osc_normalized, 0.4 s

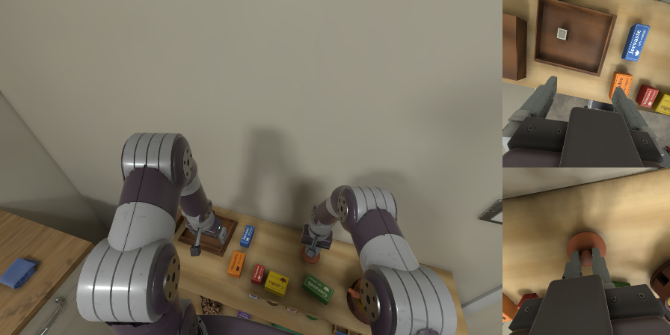R 487 -71 41, -1 -1 -100, 0 -100 1, 21. L 385 282 149, 21 7 -97, -1 -100 -7, 94. Base. Camera 22 25 872, 69 21 -69, 29 -96 0

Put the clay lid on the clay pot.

[-0.002, -0.006, 0.075, 0.000, 0.000, 0.000, 1.00, 0.000, 0.000, 0.000, 0.000, 0.000, 0.000, -1.00, 0.000, 0.000, 0.000]
